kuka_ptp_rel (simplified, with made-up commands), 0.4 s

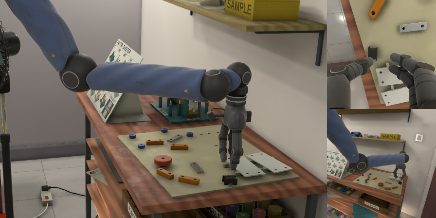R joints 17 27 76 68 -57 -102 -59, 393 -973 836, -1 0 -100, 79 62 0, 36, tips 0 -30 176, 15 29 178, -15 29 178. Torso joints 930. Base. Camera -1007 -1558 1464, 82 49 -30, 52 -85 4

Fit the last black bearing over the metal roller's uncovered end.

PTP_REL {A1 -1.77, A2 0.88, A3 0.89, A4 -1.46, A5 0.07, A6 1.92, A7 -0.49}
GRIP(36.5)
